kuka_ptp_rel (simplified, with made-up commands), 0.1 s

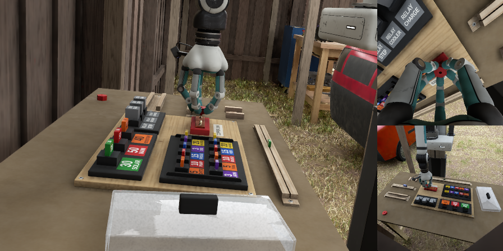R joints -7 36 126 0 18 -167, 463 47 918, 0 0 -100, -99 11 0, 23, tips 0 -18 146, 19 -6 146, 13 17 147, -11 16 146, -17 -5 146. Torso joints 814. Base. Camera 518 1090 1153, -3 -96 -26, -100 0 8

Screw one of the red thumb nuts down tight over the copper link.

PTP_REL {A1 -0.02, A2 0.17, A3 -0.07, A4 0.00, A5 -0.10, A6 0.02}
GRIP(8.3)
